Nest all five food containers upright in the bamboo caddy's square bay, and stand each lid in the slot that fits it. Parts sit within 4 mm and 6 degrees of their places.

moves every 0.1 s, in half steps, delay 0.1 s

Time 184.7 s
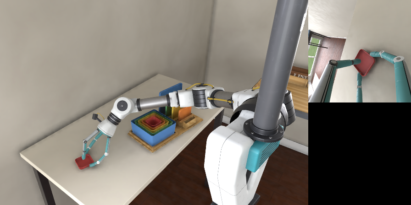C532 R424704460440569460558573538047t500498698i538521700m461523700e557644494

R501480497
R499466498
R499458498
R501458497
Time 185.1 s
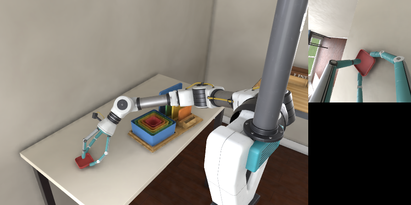C532 R424702460440569460558573537047t500498698i538521700m461523700e557643495

R501466497
hold
hold
R500494496
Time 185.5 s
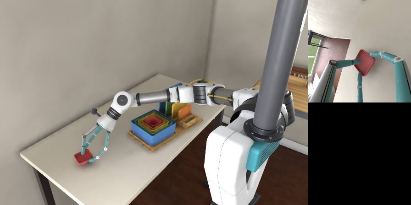C532 R424696460440569460558573538047t500498698i538521700m461523700e557640496

hold
hold
hold
R503480498504498500500
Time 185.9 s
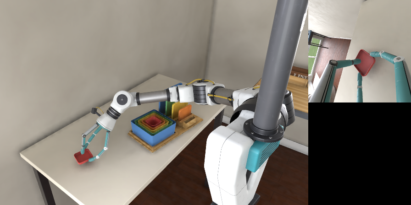C532 R424696460440569460558573538047t500498698i538521700m461523700e557640496

R507460500507494500500
R521434508513490499500
R540418515521484499500
R565410528528478496500
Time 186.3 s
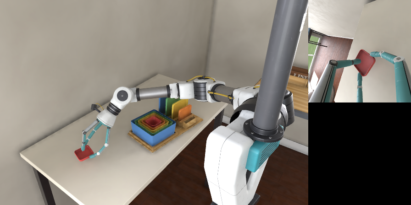C532 R426690461441571461556571543047t500498698i538521700m461523700e557636497

R585412534535474495500
R599422541539472494500
R605434543539470494500
R605446543539468494500
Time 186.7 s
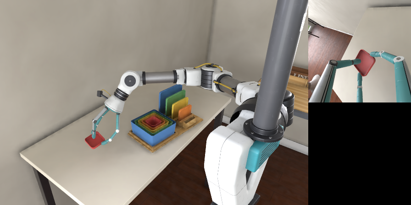C532 R442676468448579469549558565047t500498698i538521700m461523700e567622505

R602454542539468494500
R602462542542468495500
R599468541542470495500
R598472540541470493500e571454512
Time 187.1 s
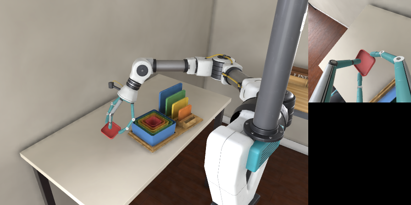C532 R456671475453585477539543581047t500498698i538521700m461523700e576616507

R598474540541470493500e572456509
R597478541541470493500e575462507
R598482540541468493500e580470504
R597486541541468493500e581474501
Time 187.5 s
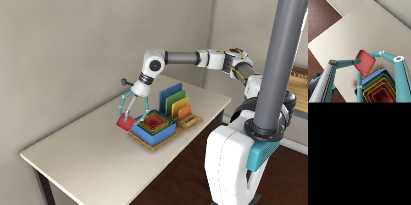C532 R472668483458590490526522594047t500498698i538521700m461523700e587609509

R596488539539470494500
R597490538540470496500
R597492541540470496500
R599494541542470495500
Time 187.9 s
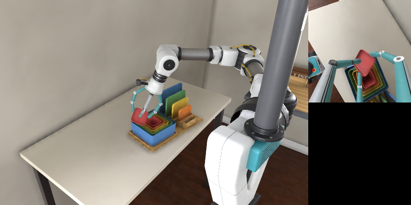C532 R488666490461592503509500600047t500498698i538521700m461523700e600605509

R599498541541470493500
R600500543541470493500
R603504547541470493500
R605506547542470495500
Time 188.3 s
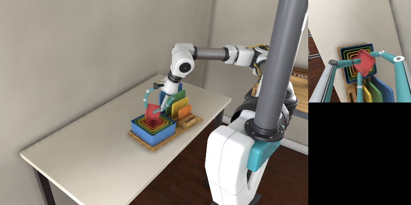C532 R504666499461590517493478597047t500498698i538521700m461523700e616604507

R606508549542470495500
R609512550541470493500
R611516553539470494500
R615522555539470494500
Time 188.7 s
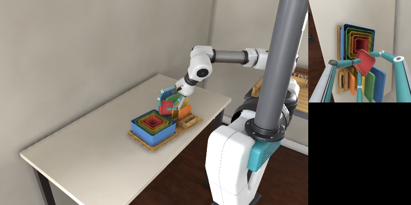C532 R520668508459586531476457587047t500498698i538521700m461523700e635605500

R617528559540470496500
R620538559540472496500
R616548557539472494500
R603560551535476495500
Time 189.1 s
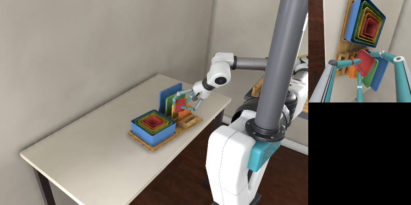C532 R539673519455579542462441571047t500498698i538521700m461523700e657606485

R583568542528478496500e574506415
R558568528522484498500e546508442
R534562516518488498500
R518548505
